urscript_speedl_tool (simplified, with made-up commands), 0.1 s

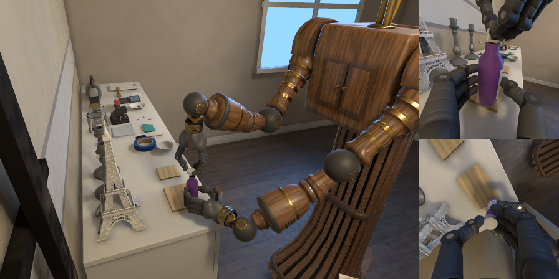R -47 538 800, -6 100 0, 99 6 -9, 20, tips 0 -18 145, 23 11 145, 0 20 147, -23 15 146. L -35 626 775, -70 0 71, 71 0 70, 35, tips 0 27 145, 23 -26 146, 0 -26 146, -23 -26 146. Camera 707, 2 47 88, 100 -3 0

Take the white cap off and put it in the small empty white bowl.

right: speedl(in_tool([0.075, -0.063, -0.004, 0.17, -0.07, 1.76]), a=5)
right: rq_move(246)
right: set_thumb([0.000, 0.000, 0.000])
right: set_index([0.000, 0.000, 0.000])
right: set_middle([0.000, 0.000, 0.000])
right: set_ring([0.000, 0.000, 0.000])
left: speedl(in_tool([0.000, 0.000, 0.000, 0.00, 0.00, 0.00]), a=5)
left: rq_move(214)
left: set_thumb([0.000, 0.000, 0.000])
left: set_index([0.000, 0.000, 0.000])
left: set_middle([0.000, 0.000, 0.000])
left: set_ring([0.000, 0.000, 0.000])
